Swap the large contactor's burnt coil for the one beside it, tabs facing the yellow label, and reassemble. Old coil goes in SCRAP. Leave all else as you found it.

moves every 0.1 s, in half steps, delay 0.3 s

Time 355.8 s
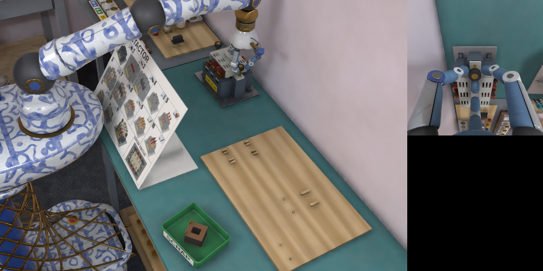C547 R541750571500600500400500495028t500477646i519511647m481511647e472680529

R501500498500508500500t500502500i497498500m503498500e503504493
R500500500500518500500t500505500i495497500m504497500
R500500500500532500500i495497500m505497500
R500498500500544500500t500505500m505497500
R500498500501564498500t500503499i494497497m505497498
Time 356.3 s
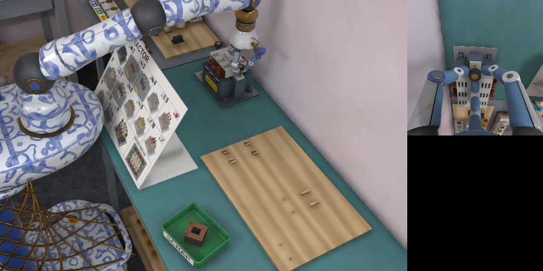C547 R541750571500600500400500500024t500480646i517510647m483510647e472680528

R500500500501582498500t500508496i487494493m510493494
R500500500500596500500t500512493i482491489m516490489
R500500500500604500500t500513493i482491489
R500498500500608500500t500512494i483491490m515490491
R499496497501610498500
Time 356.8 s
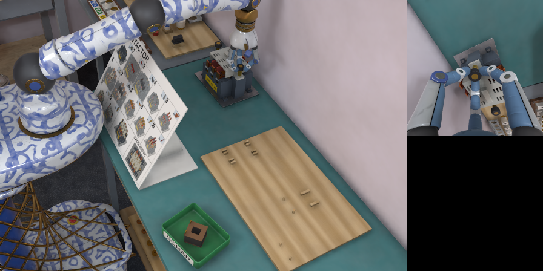C547 R541750571500600500419500559019t500481646i515508647m485509647e471679530

R501498498501610498500
R501496498501610498500
R498496499500610500500
R498498499500610500500
R498498499501610498500
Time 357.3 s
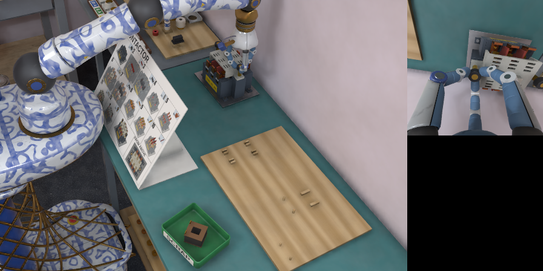C547 R541750571500600500507500600019t500482646i515508646m485509646e470677533

R498496499501610498500
R498496499503610499500
R498496499502610501500
R498496499500610500500
R498496499500610500500
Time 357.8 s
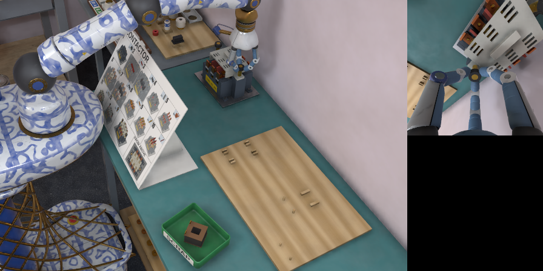C547 R541750571500600500588500547019t500482646i515509646m485509646e468676536

R498496499501610498500
R498496499501610498500
R498496499501610498500
R500496500500608500500
R500496500500596500500
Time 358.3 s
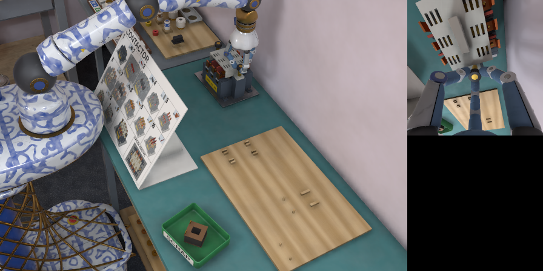C547 R541750571500600500587500450019t500482646i515509647m485509646e467676540

R500496500501578498500
R500496500501546498500
hold
R500496500500502500500
hold
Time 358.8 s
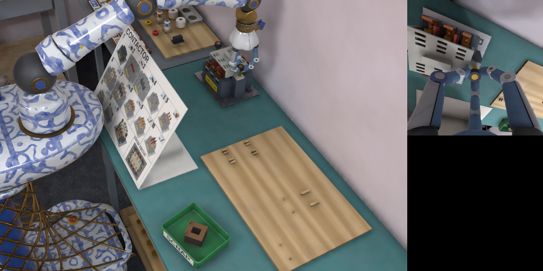C547 R541750571500600500528500404019t500482646i515509646m485509646e465677542

R500496500500498500500t500509496i487493493m512492493
R500496500500484500500t500503499i496498498m504497498
R500496500500468500500t500499500i501500500m499500500
R500496500500448500500t500499500i501500500m499501500
R497498501500430500500t500498500i502500500
R498500499498410499500t500498500i502501500m500502500
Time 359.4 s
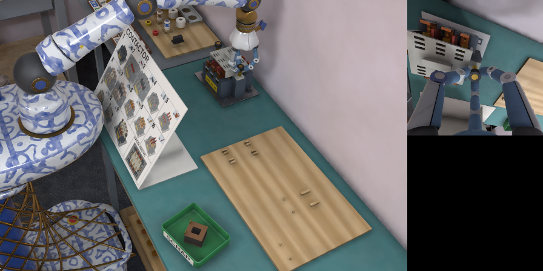C547 R541750571500600500534500406021t500481646i515510647m484508647e466677542

R500500500497394501500
R500500500499386502500t500501500
R500500500499386502500t500501500i502501500m498501500
R498498499499386502500t500500499
R498500499499386502500t500499500
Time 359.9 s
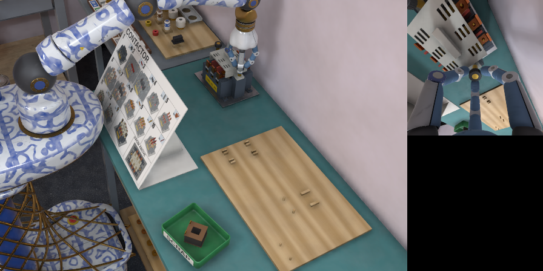C547 R541750571500600500590500457026t500478646i518511647m482510647e467676539

R500500500499386502500
R500500500500384500500t500499501
R500500500500384500500
R500500500499386502500
R500500500499386502500
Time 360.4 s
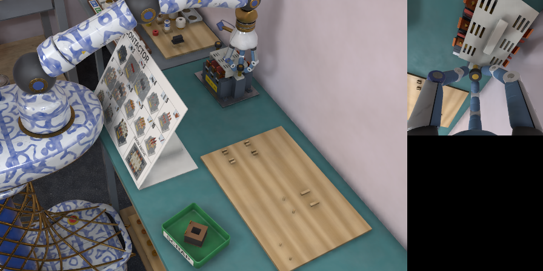C547 R541750571500600500582500557029t500478646i520512647m481511647e468676536

R499500502499386502500
R500498500500386500500
R500500500500386500500
R500500500500384500500
R498500499499384502500
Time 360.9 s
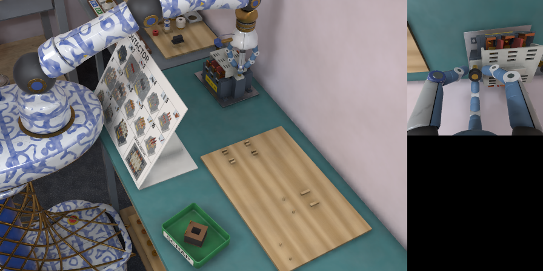C547 R541750571500600500490500600029t500478647i520512647m481511647e470677532

R498498499499386502500
R500498500500388500500e509508484
R500500500500402500500
R500500500500422500500
R500500500500454500500
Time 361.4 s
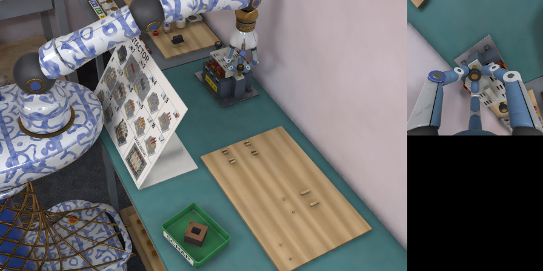C547 R541750571500600500409500540029t500478647i520512647m481511647e472679529

hold
R500500500500498500500
hold
Rt500503500i497498500m503498500
R500498500500508500500t500506500i495497500m505497500
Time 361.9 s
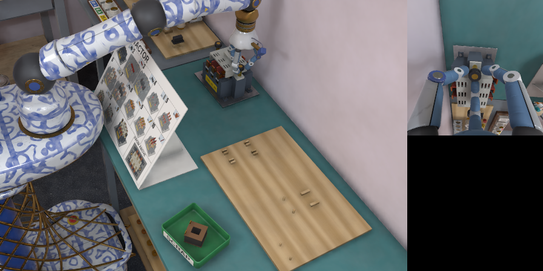C547 R541750571500600500400500494029t500478647i520512647m481511647e472680528

R500498500500518500500i495497500m505497500
R500498500500530500500t500501500i495497500m506497500
R500500500500544500500t500504498i495497497m505497497
R500500500501564498500t500509496i488494494m510493494
R500500500501582498500t500514493i483492490m515489490
R500498500500596500500t500514493i482491490m516489490
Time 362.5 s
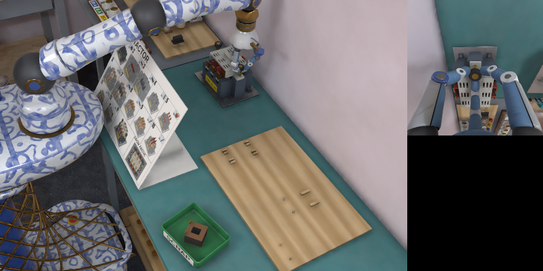C547 R541750571500600500401500510022t500481647i517509648m485510648e472680529

R498498499500606500500
R498498499500610500500
R498498499500610500500
R500498500500610500500
R500498500501610498500
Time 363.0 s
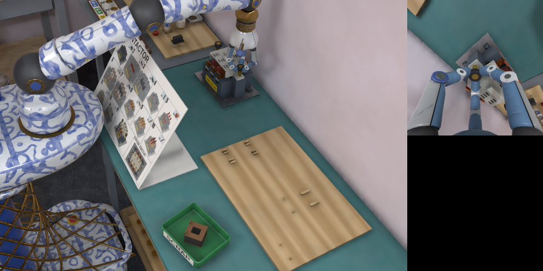C547 R541750571500600500441500580019t500482646i516508647m485509647e470678531

R498498499501610498500
R498498499500610500500
R500498500500610500500
R500498500501610498500
R498496499501610498500
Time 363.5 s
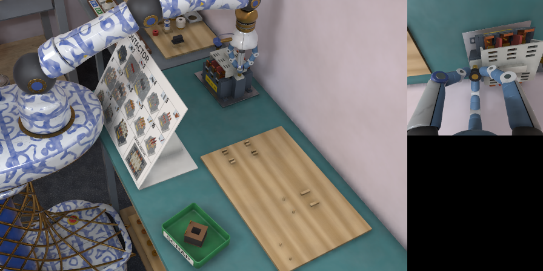C547 R541750571500600500537500593019t500482646i516509647m485509647e469677534

R500496500500610500500
R500496500500610500500
R500496500501610498500
R500496500501610498500
R500496500501610498500
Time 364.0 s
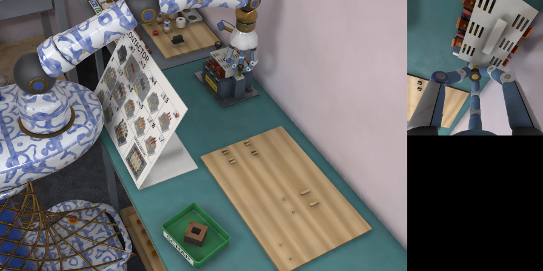C547 R541750571500600500598500518019t500482646i516508647m485509647e468677538

R500496500501610498500
R500496500501608498500
R500496500501596498500t500513494i482492490m515488490
R500496500500578500500
R500496500500546500500
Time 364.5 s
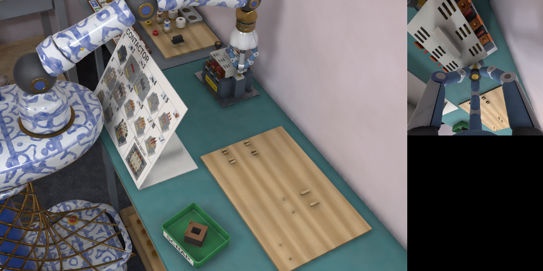C547 R541750571500600500567500426019t500482646i516509647m485509647e466677541

hold
hold
hold
hold
Ri484491491m517490490
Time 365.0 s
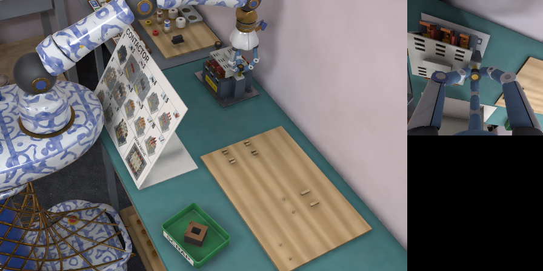C547 R541750571500600500527500404019t500482646i515509647m484508647e465677542

R498492499
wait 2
R498492499500484500500t500510496i488493493m513492493
R500492500500466500500t500503499i496497498m505497498
R498492499500448500500t500499500i501500500m500501500
R498494499500430500500i501501500m500501500
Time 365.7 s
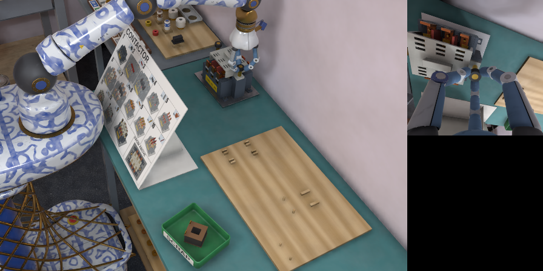C547 R541750571500600500531500405019t500482646i515509647m484508647e465677542

R498498499500410500500t500499499i502501500m499501499
R500500500499394502500t500498499m498501499
R500500500497388501500t500497500i502501500m498502500
R500500500499386502500t500498500m498501500
R498500499499386502500i502501500m499501500
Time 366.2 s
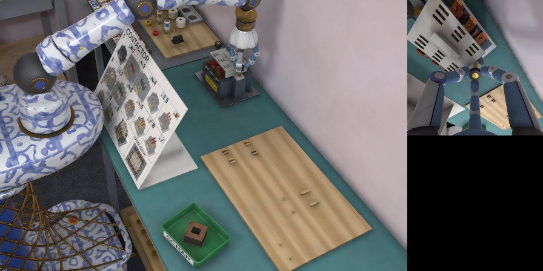C547 R541749571500600500585500448025t500480646i517511647m482509647e466676540

R500500500500384500500e508498480
R500500500500384500500i501500500
R501500498499386502500
R498500499499386502500
R499500502499386502500
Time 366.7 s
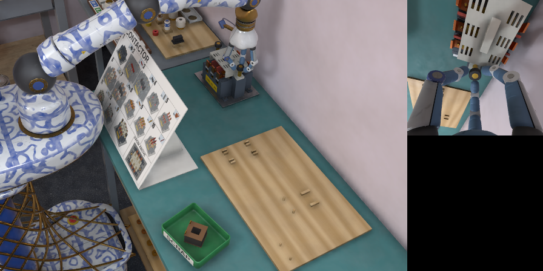C547 R541749571501600500587499549029t500478646i519512647m480511647e468676536

R500500500500386500500
R500500500500386500500
R498498499499386502500
R497500501499384502500
R500500500500384500500
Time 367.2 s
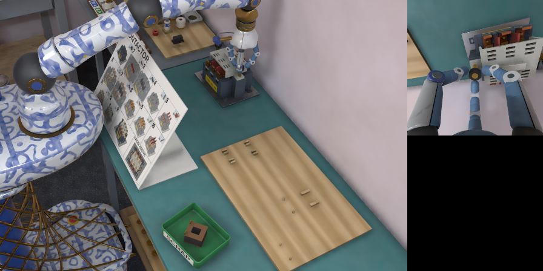C547 R541749571500600500501500600029t500478646i520512647m480511647e470677532

R500500500500386500500
R500500500500386500500
R500500500500388500500
R500498500500402500500
R500498500498420499500
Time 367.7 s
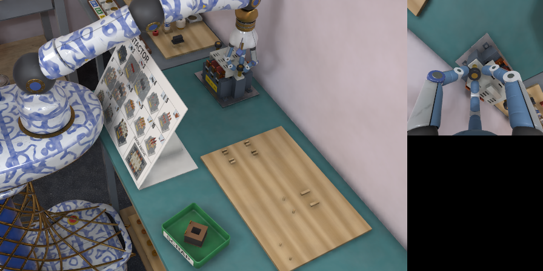C547 R541749571500600501413500550029t500478646i520512647m480511647e471678529

R500500500500454500500
R500500500500484500500
hold
hold
hold
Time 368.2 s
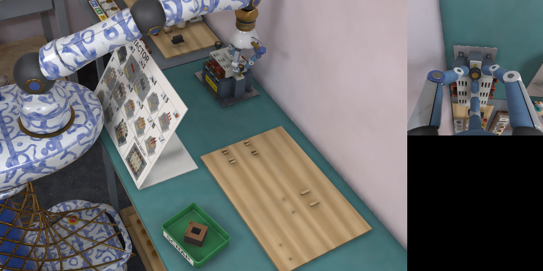C547 R541749571500600500400500494029t500478646i520512647m480511647e472679528

hold
R500502500
hold
R500502500
hold
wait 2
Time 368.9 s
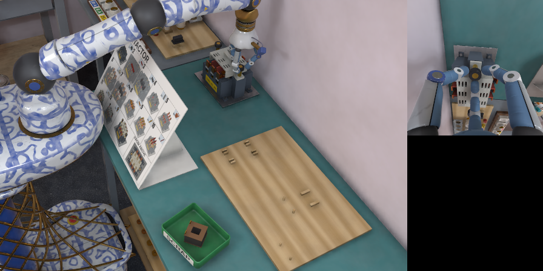C547 R541750571500600500400500494029t500478646i520512647m480511647e472679528

R498500499500508500500t500504501i495497500m505498500
R498500499500518500500
R500498500500530500500t500505500i495497500m505497500
R500500500500542500500t500500499i499499499m505497499
R500500500500564500500t500506497i492496496m506496497
R501500498500582500500t500511495i486493492m511493493
R501498498500596500500t500514494i483491491m514491491
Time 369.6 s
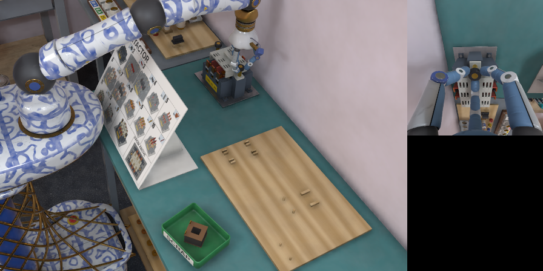C547 R541749571500600500401500510022t500481647i517509648m484509647e472679529

R500498500501606498500t500514494i483490491m515490491
R498498499501610498500
R498498499500610500500
R498498499500610500500
R499498497500610500500
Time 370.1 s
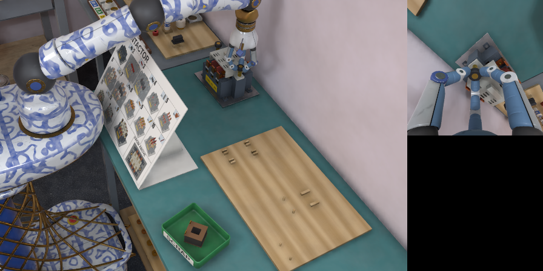C547 R541750571501600500441500580019t500482647i515509646m486509646e470677531

R499498497501610498500
R498498499501610498500
R498498499501610498500
R498498499502610501500
R498496499502610501500
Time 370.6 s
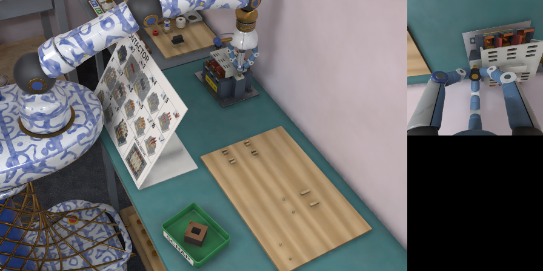C547 R541750571501600500537500593019t500482646i515509647m485509646e469677535

R498496499500610500500e498498506
R498496499501610498500
R500498500501610498500i484488490m516489490
R500496500501610498500
R500496500500610500500
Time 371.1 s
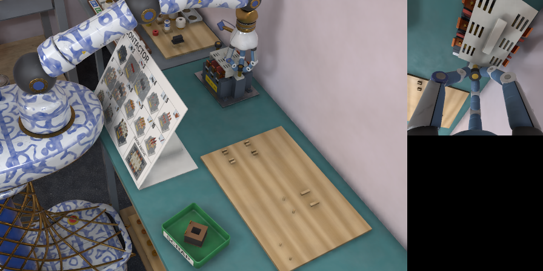C547 R541750571500600500598500518019t500482646i515510647m486509646e468676537

R500496500500610500500
R500496500501608498500
R500496500501596498500
R500496500501578498500
R500496500500546500500
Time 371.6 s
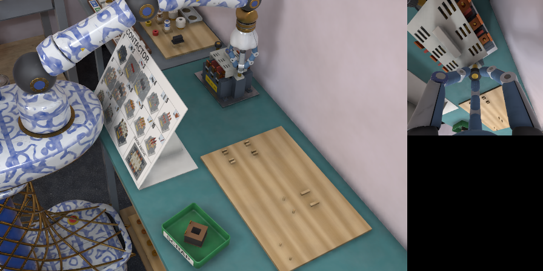C547 R541750571500600500567500426019t500482647i515509647m486509646e466677540

hold
hold
Rt500512495i485490492m514491492
R500496500500496500500t500510496i488492494m511492494
R500496500500484500500t500503499i496497498m504497498
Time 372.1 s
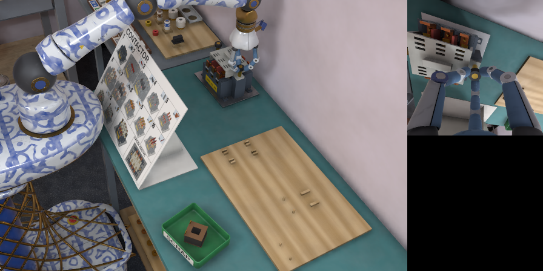C547 R541750571500600500527500404019t500482647i515509647m486509646e466677542

R500496500500468500500t500499500i501500500m500501500
R500498500498448499500i501500500m500501500
R500498500498430499500t500498499i502500499m499501499
R500500500500410500500t500498499i502500499m499501499
R498500499499394502500t500497500i503501500m498502500
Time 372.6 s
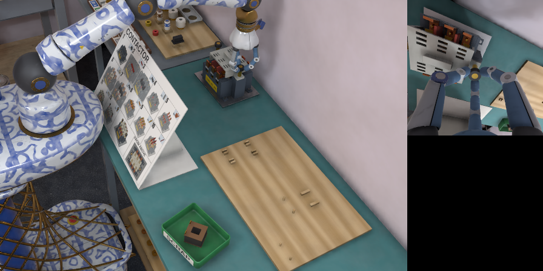C547 R541750571500600500542500409022t500480647i516510647m484509647e466676541

R498500499499388502500t500499500m498502500
R500500500499386502500
R500500500499386502500m499500500
R500500500499386502500
R500500500500384500500
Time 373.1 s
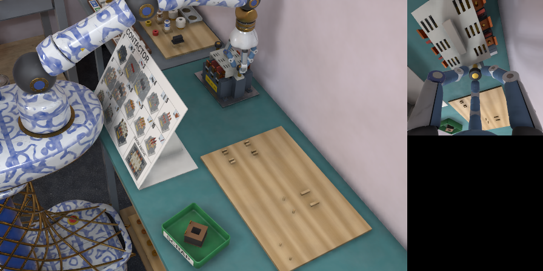C547 R541750571500600500597500477028t500478647i519511647m481511647e467676538

R500500500500384500500
R498498499499386502500
R498500499499386502500
R500500500500386500500
R500500500500386500500
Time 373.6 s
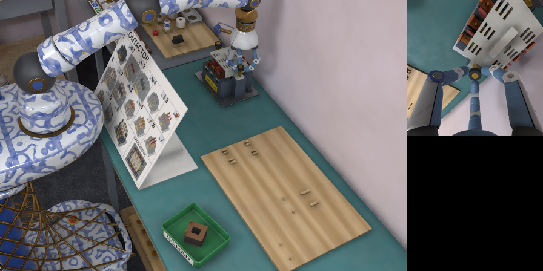C547 R541750571500600500568499574028t500478647i519511647m481511647e469677535

R500500500499386502500
R500500500499384502500
R500500500500384500500
R498498499500386500500
R500498500500386500500
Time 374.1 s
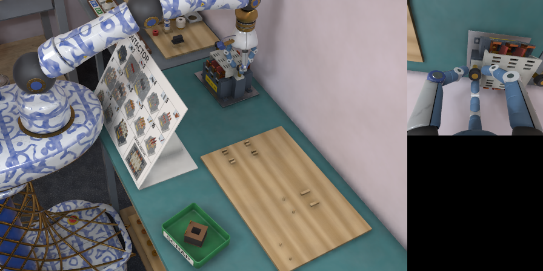C547 R541750571500600500470500595028t500478647i519511647m481511647e470678532

R500500500500388500500
R500500500500402500500
R500500500500420500500
R500500500500454500500
R500500500500484500500
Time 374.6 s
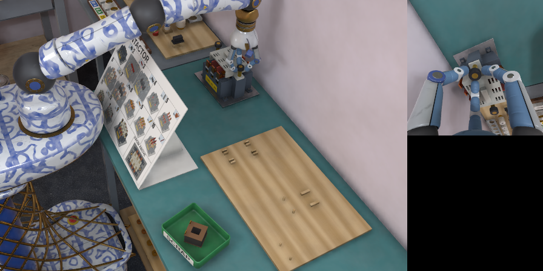C547 R541750571500600500402500522028t500478647i519511647m481511647e472679529

R500498500
hold
Rt500503500i497498500m503499500
R500500500500508500500t500505500i495497500m504498500
R500500500500518500500t500505500i495497500m504497500
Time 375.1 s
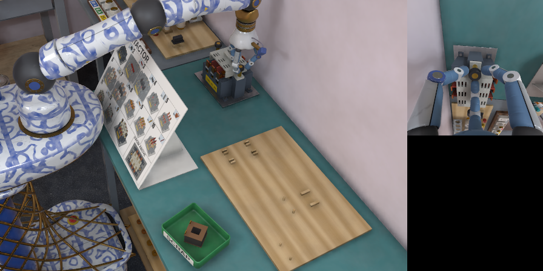C547 R541750571500600500400500494028t500478647i519511647m481511647e472679528

R500500500500530500500t500501500m504497500
R500498500500544500500t500502499i496498498m503498499
R500500500500564500500t500508496i489494494m509495495
R500500500501582498500t500513494i483492491m514492492
R500498500501596498500t500511495i486493492m511492493
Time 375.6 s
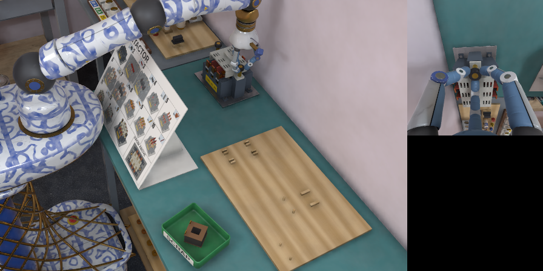C547 R541749571500600500401500515022t500480647i517509648m484509647e472679529

R498498499500606500500t500511495i484492492m512491493
R498498499500610500500t500512495i483491491m514491492e497498507
R500498500500610500500t500513494i483491490m515491491
R500498500500610500500
R500498500500610500500
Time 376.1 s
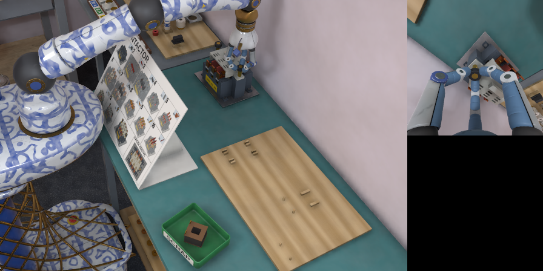C547 R541750571500600500449500586019t500482646i515509647m485509646e470677531

R498498499501610498500
R498498499501610498500
R498498499500610500500
R500498500500610500500
R500498500501610498500
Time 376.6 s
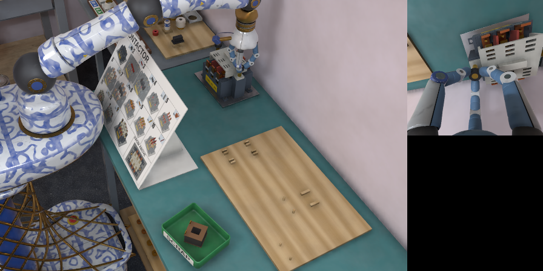C547 R541750571501600500546499589019t500482646i515509647m485509646e469677534

R498496499501610498500
R498496499501610498500
R500496500500610500500
R500496500501610498500
R500496500501610498500
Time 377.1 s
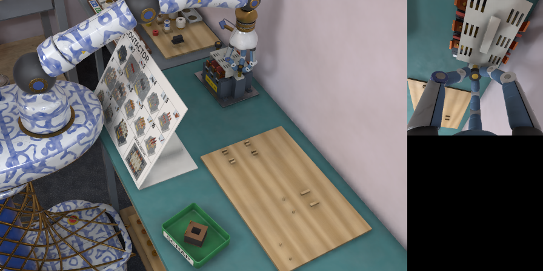C547 R541750571500600500600500508019t500482646i515509647m485509646e467676538

R498496499501610498500
R500496500501606498500
R500496500501596498500
R500496500500578500500m515489491
R500496500500546500500t500511495i485492492m512490492
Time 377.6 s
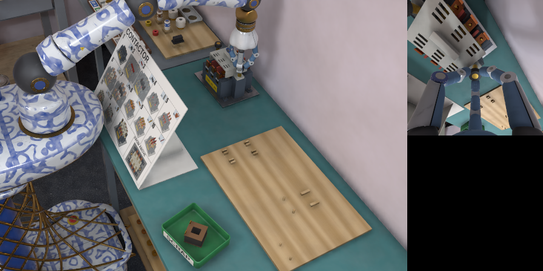C547 R541750571500600500560500420019t500482646i515509647m485509646e466676541

Rt500509496i488494494m509492494
Ri487493494m510491494
Rt500511495i485492492m512490493
R500496500500498500500t500509496i488494494m510492494
R500496500500486500500t500503499i496498498m503497498
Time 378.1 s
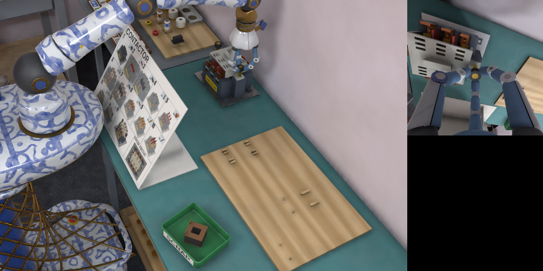C547 R541750571500600500527500404020t500482646i516508647m485510646e466677542

R500496500500468500500t500499500i501500500m499500500
R500496500500448500500t500499500i501500500m499501500
R498498499500430500500t500498500i502500500m499501500
R499500497500410500500t500498500i502501500m499502500
R499500497499394502500t500498500
R500500500499388502500i502501500
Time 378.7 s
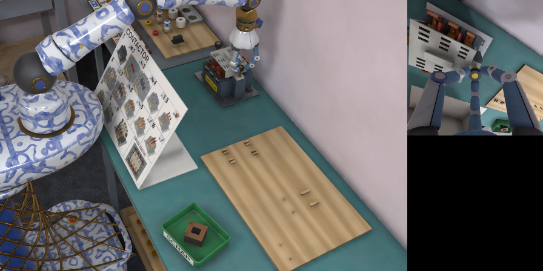C547 R541750571500600500554500416023t500481647i517509647m482510647e466676541

R499500502499386502500m499500500
R500500500500386500500
R500500500500386500500t500499500
R498500499499386502500
R498500499499384502500
